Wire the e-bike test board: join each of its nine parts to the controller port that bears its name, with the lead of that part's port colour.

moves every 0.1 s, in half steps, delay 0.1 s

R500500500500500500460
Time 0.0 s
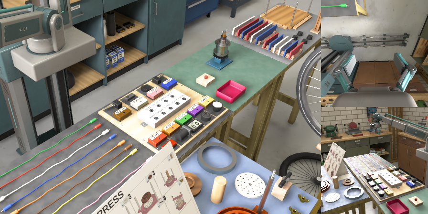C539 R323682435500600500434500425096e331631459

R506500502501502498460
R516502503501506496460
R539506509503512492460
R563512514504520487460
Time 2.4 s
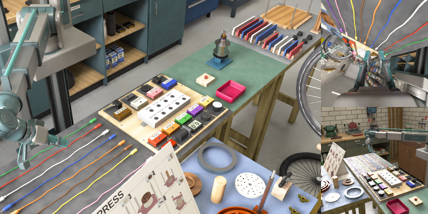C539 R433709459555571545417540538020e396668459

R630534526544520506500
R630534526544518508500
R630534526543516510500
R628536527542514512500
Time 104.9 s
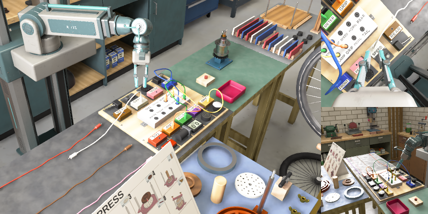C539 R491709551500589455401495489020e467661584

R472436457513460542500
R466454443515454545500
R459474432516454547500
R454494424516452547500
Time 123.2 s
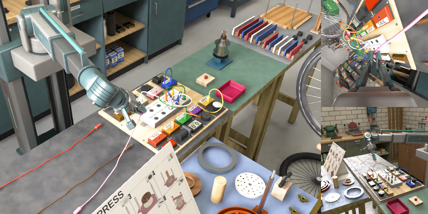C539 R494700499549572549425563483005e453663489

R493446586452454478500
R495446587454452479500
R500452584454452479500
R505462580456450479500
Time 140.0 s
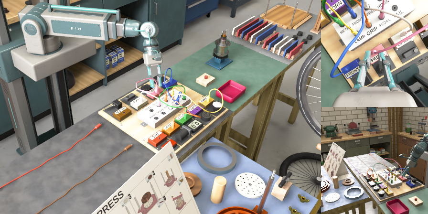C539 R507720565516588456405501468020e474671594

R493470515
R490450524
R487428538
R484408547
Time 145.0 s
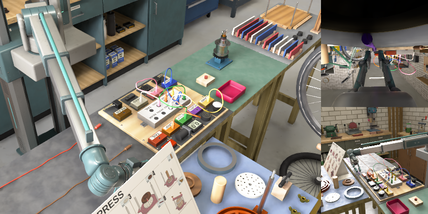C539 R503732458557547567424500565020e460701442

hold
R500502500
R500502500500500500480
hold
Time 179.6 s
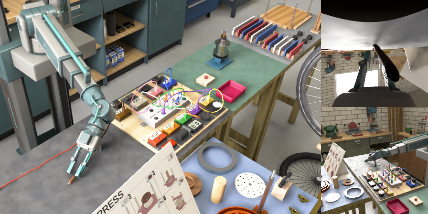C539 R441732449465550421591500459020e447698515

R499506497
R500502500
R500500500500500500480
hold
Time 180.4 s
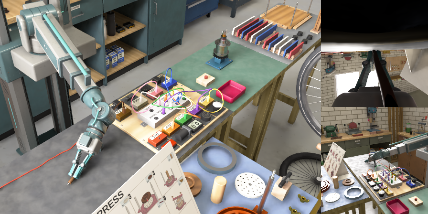C539 R441734449464550421591500459006e447700514

hold
hold
R501492503501502498500
R506480506501504496500
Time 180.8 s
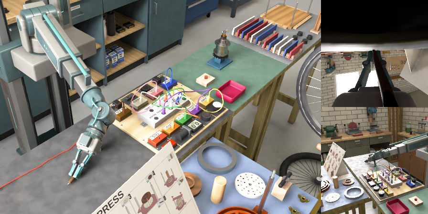C539 R441734449464550421591500459005e447700514

R516456514501508490500
R528432524503512484500
R543408537506520477500
R555392550508526469500
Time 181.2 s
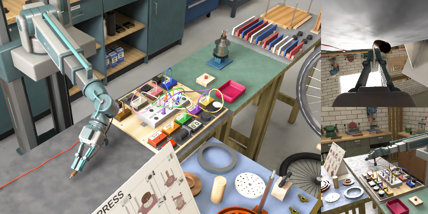C539 R444725452464553424589495454005e449693515

R565386557507532465500
R572390562508532463500
R582402563509534461500
R592418566509534461500
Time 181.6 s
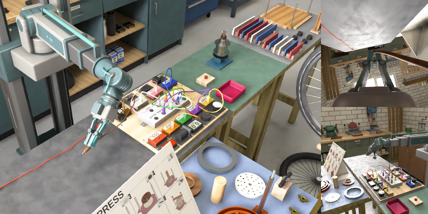C539 R456705462463565433576479438005e459672518

R603434570509534461500
R611446572509534461500
R615454574509534461500
R615456574509534461500
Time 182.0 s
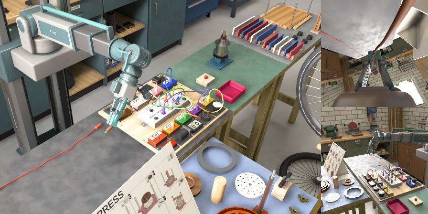C539 R474693474468577444555467423005e472655522

R613458573509534461500
R612458575509534459500
R612458575509534459500
R612458575509534459500
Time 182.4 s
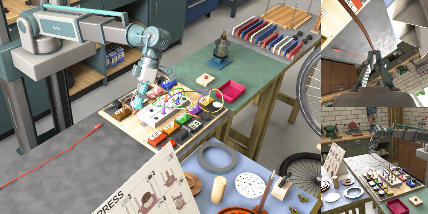C539 R494685488477586454528461413005e486643528

R610458574509534461500
R608460574509532461500
R606462575509532459500
R602466574509532459500
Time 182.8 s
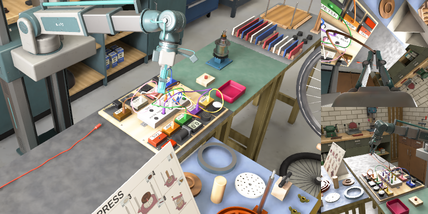C539 R514678501490592462501462408005e498633535

R583482567509534459500
R558504559509534459500
R515540543509534459500
R479572531509532461500
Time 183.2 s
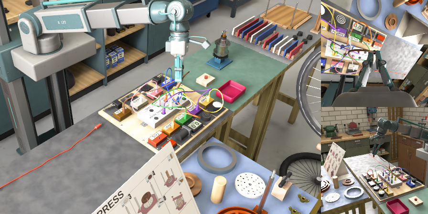C539 R528675513507594467473470409005e503629542

R447602520509532461500
R428618514509532461500
R420624512509532461500
R423620510508530463500
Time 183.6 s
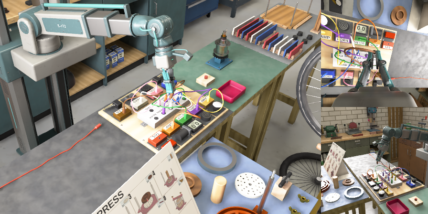C539 R518693516523592469449484415005e488643546

R436606510506526468500
R449586508504520476500
R469558505502512486500
R482534503502506494500
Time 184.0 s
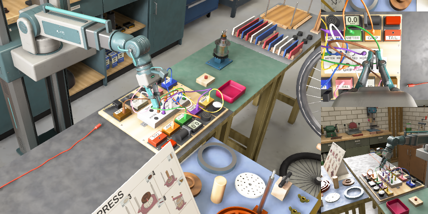C539 R507712518535588468435498424005e468662550

R496516501
hold
R500502500500500500500
hold
hold
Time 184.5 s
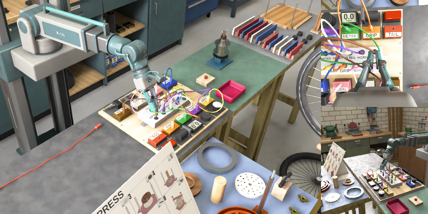C539 R506715518536588468434500425005e465666551

R500502500499500497500
R500506500497500495500
R500512500
R500516500
R500520500
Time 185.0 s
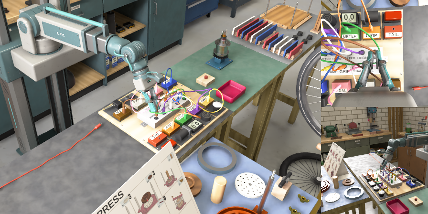C539 R506716518538587467434500425005e464668551

R500520500
R500522500
R500524500
R500522500
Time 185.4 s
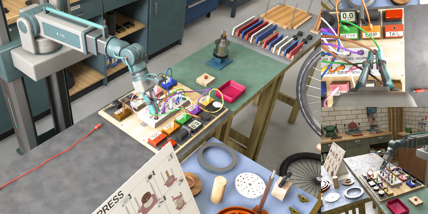C539 R506718518539586466434500425005e464670552

hold
hold
R500508500
R500500500
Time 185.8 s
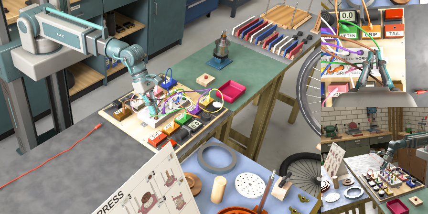C539 R506719518539585466434501425005e463671552

R500498500
R500496500
hold
hold
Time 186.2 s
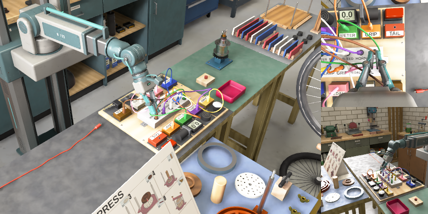C539 R506719518538587467434500425005e464670552

R500496500500500500514
hold
hold
hold
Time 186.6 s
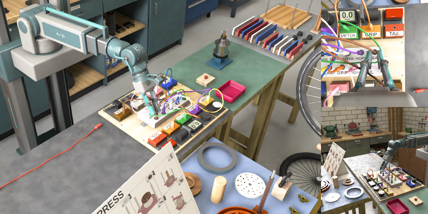C539 R506718518538587467434500425019e464670551

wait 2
R497496501
R494488504
R486472510
R479452518503502499500
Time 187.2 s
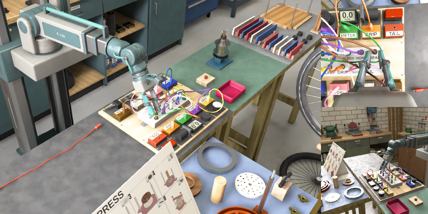C539 R506717519538587467434500425020e464669552

R470430526508506501500
R463412530516514501500
R458402531528522503500
R455396529541532503500
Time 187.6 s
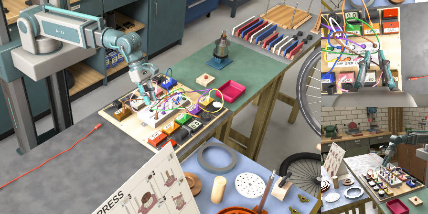C539 R501706523537588470431504427020e460660554

R455396517549538504500
R454402498554542503500
R454416468556542504500
R452434442558542504500
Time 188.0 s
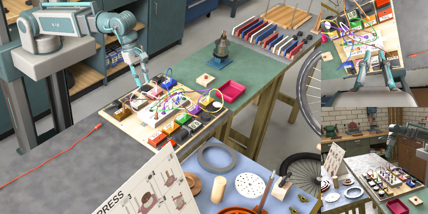C539 R493688526530594487418519447020e457642548

R448460426557542506500
R442494426557544506500
R434530438557544506500
R426564457555544505500
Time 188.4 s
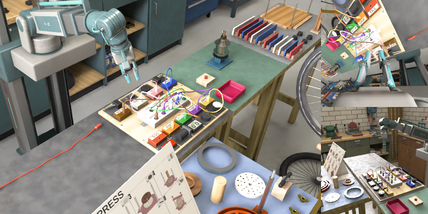C539 R484680515528595513407530479020e452634526

R421586470556542504500
R419600478556542504500
R418604479555542505500
R418606481555542505500
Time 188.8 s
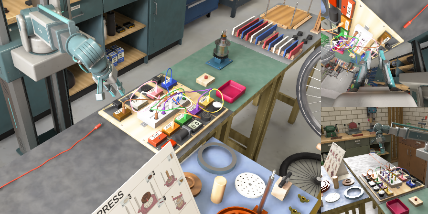C539 R470693508533587537405529515020e439649508

R417606483555542505500
R416606485553542505500
R423598485549538506500
R436586489540532505500
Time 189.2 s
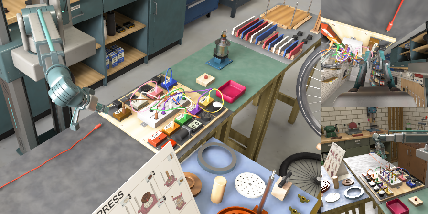C539 R456712505543572555413516547020e422672497

R454566493530524504500
R470544496518514502500
R484524497510508501500
R494512498
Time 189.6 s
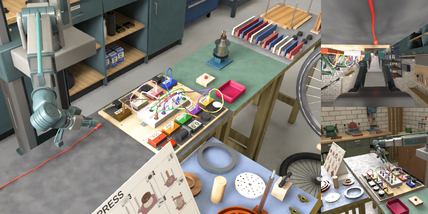C539 R446725504551560562422502563020e410688493

hold
hold
hold
R504508506499498502500
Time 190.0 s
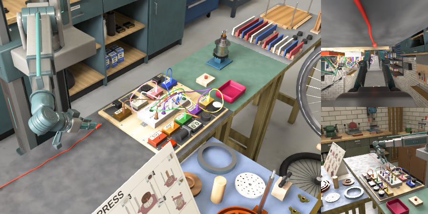C539 R445727504552559562423501564020e409690493

R510518509
R512528514499496502500
R513532513
R510528509500498500500
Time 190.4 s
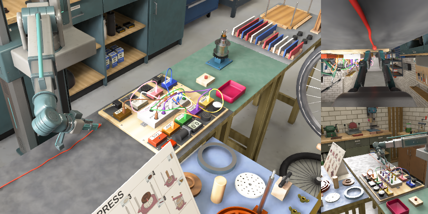C539 R447730505550560563422500563020e411692494

R506520506
hold
hold
hold
